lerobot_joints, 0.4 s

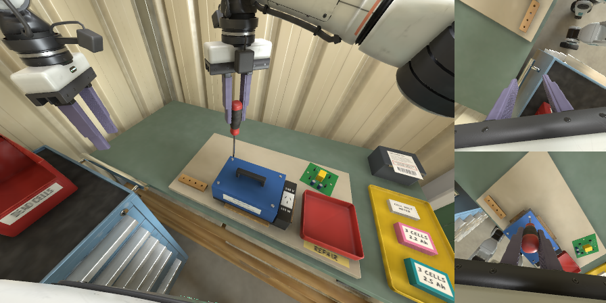R joints 111 -5 -88 51 -74 103 -149, 507 39 274, 0 0 -100, 45 -89 0, 29. L joints 108 67 -81 106 -76 112 -28, 400 350 257, 1 0 -100, -94 -34 0, 54. Torso joints 376. Base. Head 8 45. Camera 151 11 498, 70 10 -71, 14 -99 0
{"right_j1.pos": 110.8, "right_j2.pos": -4.5, "right_j3.pos": -88.2, "right_j4.pos": 51.3, "right_j5.pos": -73.5, "right_j6.pos": 103.1, "right_j7.pos": -148.6, "right_grip.pos": 22, "left_j1.pos": 107.9, "left_j2.pos": 67.3, "left_j3.pos": -80.9, "left_j4.pos": 105.5, "left_j5.pos": -75.7, "left_j6.pos": 112.1, "left_j7.pos": -28.3, "left_grip.pos": 42, "t1.pos": 376.3, "forward.pos": 0.0, "left.pos": 0.0, "turn_left.pos": 0.0, "pan.pos": 7.9, "tilt.pos": 45.1}

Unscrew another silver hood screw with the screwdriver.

{"right_j1.pos": 112.8, "right_j2.pos": -0.6, "right_j3.pos": -90.2, "right_j4.pos": 56.5, "right_j5.pos": -70.4, "right_j6.pos": 102.3, "right_j7.pos": -112.6, "right_grip.pos": 0, "left_j1.pos": 107.9, "left_j2.pos": 67.4, "left_j3.pos": -80.8, "left_j4.pos": 105.6, "left_j5.pos": -75.7, "left_j6.pos": 112.1, "left_j7.pos": -28.3, "left_grip.pos": 42, "t1.pos": 376.2, "forward.pos": 0.1, "left.pos": 0.0, "turn_left.pos": 0.0, "pan.pos": 7.9, "tilt.pos": 45.1}
